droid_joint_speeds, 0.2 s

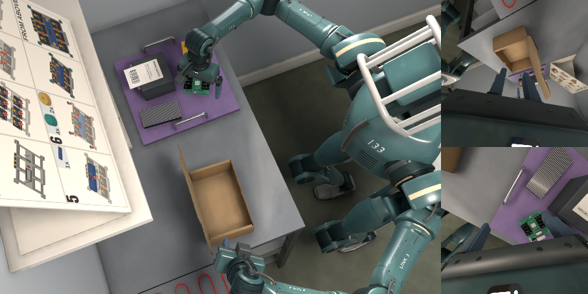R joints 94 62 -78 93 -85 98 -16, 489 -334 963, 10 10 -99, 75 -66 1, 109. L joints 101 41 -82 68 -54 91 90, 543 178 1050, -5 -60 -80, 84 -46 29, 34. Torso joints 298. Base. Camera 594 409 2301, -7 -37 -93, -95 30 -4

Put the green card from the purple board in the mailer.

[-0.11, 0.12, -0.12, -0.42, -0.25, 0.24, -1.59, 0.01, -0.18, -0.35, 0.16, -0.86, 0.63, -0.09, 0.75, 0.69, 0.000, 0.000, 0.000, 0.00]
